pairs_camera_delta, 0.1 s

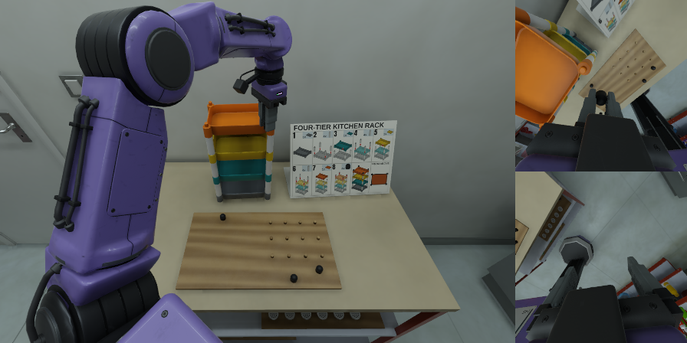R 556 259 103, 0 72 69, 79 42 -44, 94. L 27 -134 642, 0 73 69, 51 59 -63, 21. Base. Head 38 44. Camera 734, 0 -72 -69

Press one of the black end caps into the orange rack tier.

R: position x=+0 y=+0 z=+1 rotation rx=-0.1 ry=+0.0 rz=+0.0 | L: position x=+12 y=-52 z=+16 rotation rx=+0.2 ry=+0.0 rz=+0.0 grip=-21 | base forward=+0 left=+0 turn_left=+0.0 | head pan=-0.2 tilt=+0.0
